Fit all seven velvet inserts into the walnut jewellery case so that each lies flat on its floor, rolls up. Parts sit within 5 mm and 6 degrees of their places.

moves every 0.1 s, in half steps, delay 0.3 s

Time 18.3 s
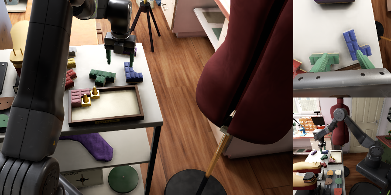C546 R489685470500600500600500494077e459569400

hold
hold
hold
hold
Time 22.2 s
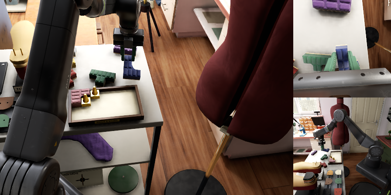C546 R494680470500600500600500495030e463569400

R491498404500578500500
R492498406500576500500
R493498408499574502500
R492498413499572502500
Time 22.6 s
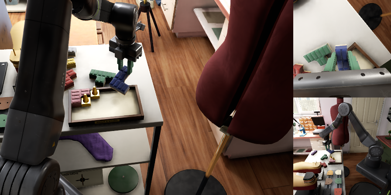C546 R492680451500600500582500442030e461559389

R492498428500562500500
R494498448500542500500
R496498471500524500500
R499500489
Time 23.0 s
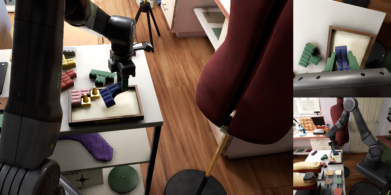C546 R491680431500600500538500407030e461551379

hold
hold
R500498497
hold
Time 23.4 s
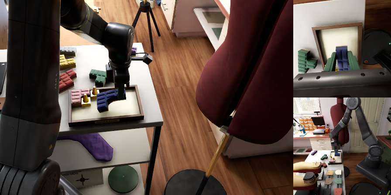C546 R490679424500600500517500401030e460548375

hold
R498516499500498500500
R498532499500496500500
R500542500500494500500
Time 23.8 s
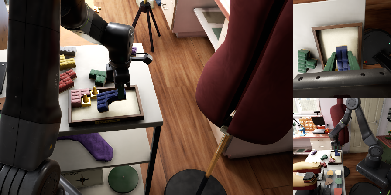C546 R490680424500600500517500402030e460548375

R500542497500494500500
R498534493500496500500
R496520489500496500500
R492508488
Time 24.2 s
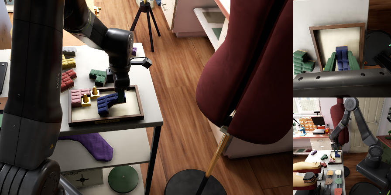C546 R490686424500600500520500402030e461551379

R489500488502502501500
R484498492
R481498492
R485498496
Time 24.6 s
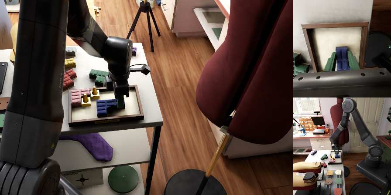C546 R489691423500600500523500403030e462553382

hold
hold
hold
hold
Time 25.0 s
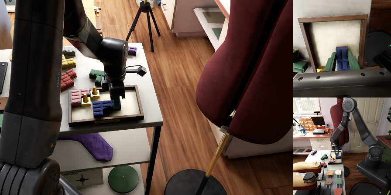C546 R486691422500600500522500402030e460553382

hold
R498500499
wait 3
R490498497500502500500
R477498494500504500500
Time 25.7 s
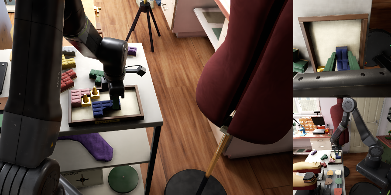C546 R485691422500600500522500402030e460553382

R452498489
R435498485500502500500
R437498485500504500500
R451498488500506500500
R465500489500506500500
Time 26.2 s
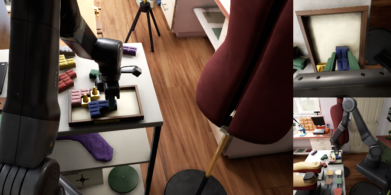C546 R482691421500600500520500402030e457552381

R475500492500506500500
R487500494
hold
hold
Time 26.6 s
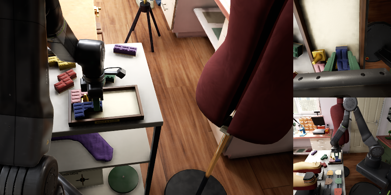C546 R469691418500600500516500401030e450550380

hold
R501500498500500500513
hold
hold
R498498499
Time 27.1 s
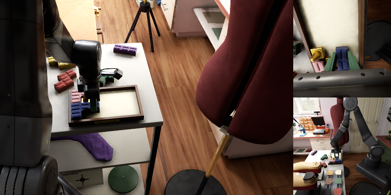C546 R467691418500600500515500401030e449550380

hold
hold
R501490498
R501476498
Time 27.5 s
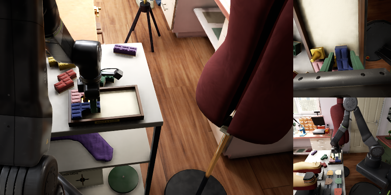C546 R467691418500600500515500401043e449550380

R504466508500490500500
R511462525500474500500
R518470544500456500500
R525484564500440500500
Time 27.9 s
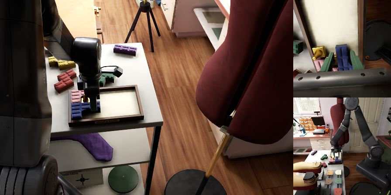C546 R467688418500600500516500401043e449549378

R529496575500428500500
R530500579500424500500
R532500578502424501500
R532498578502424501500
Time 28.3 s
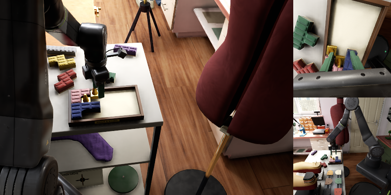C546 R471683430500600500551500414043e450549378

R529498578500424500500
R529498578501424498500
R532498578501424498500
R532498578500422500500
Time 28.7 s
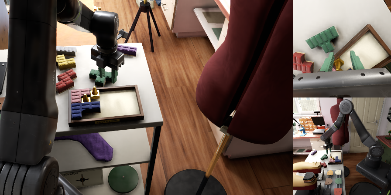C546 R478683448500600500590500456043e454556387

R529500578500422500500
R530502577502424501500
R530504577502424501500
R532506578503424500500
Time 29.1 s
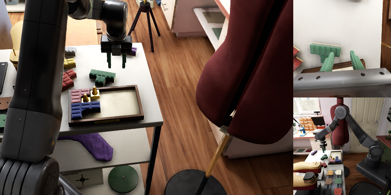C546 R485683465500600499599500512043e457565397

R529506578501424498500
R530506577501424498500
R530506577502424501500
R528506573502428501500
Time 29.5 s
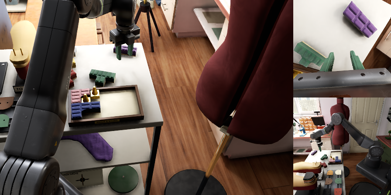C546 R492685483500600500576500565043e461578407

R523504560503442500500
R517500540501460498500
R511496522501476498500
hold
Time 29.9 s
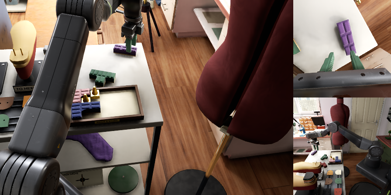C546 R498686499500600499531501595043e465596417

hold
R500498497
hold
R500504497
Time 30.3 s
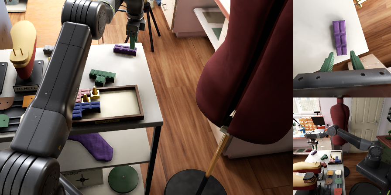C546 R500686504500600500517500599043e466605420

R501516496
R501524496
R500526497
R500522497
R500516497
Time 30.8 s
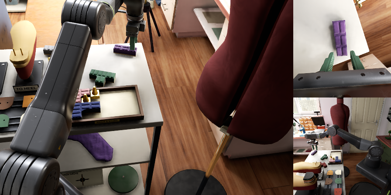C546 R499688504500600500517500599043e466605420

R500508497
hold
hold
hold
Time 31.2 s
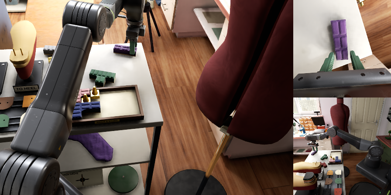C546 R500693504500600500517500599043e466608421

hold
hold
R503496497
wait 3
R500498497500500500497
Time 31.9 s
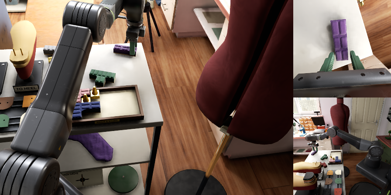C546 R500694504500600500517500599043e466608421

R500498497500500500496
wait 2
R500498497500500500497
hold
R500498497502500501497
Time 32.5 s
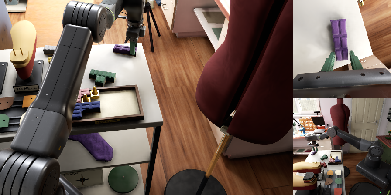C546 R500694504500600500517500599039e466608421

hold
R500496497500500500497
hold
R500498497
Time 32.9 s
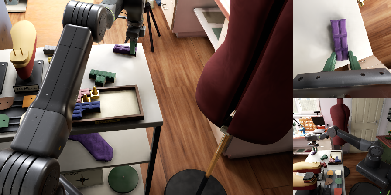C546 R500694504500600500517500599033e466608421

hold
R501490498
R501478498
R501458493
R501438483500498500500
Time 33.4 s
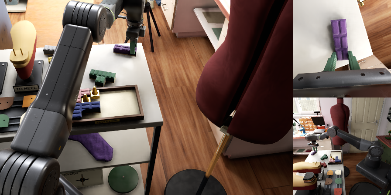C546 R500694504500600500517500599030e466608421

R501438462500496500500
R501454436500492500500
R500474415500490500500
R502490400500490500500
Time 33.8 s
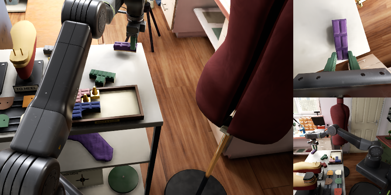C546 R500686502500600500516500599030e466602419

R503498396500488500500
R503498393499488502500
R503498393499488502500
R503498393500488500500
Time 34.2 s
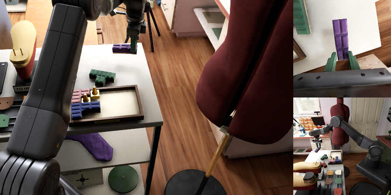C546 R500679486500600500510500600030e466581408

R503498393500488500500
R503498393500488500500
R501500395498488499500
R501500395497488500500
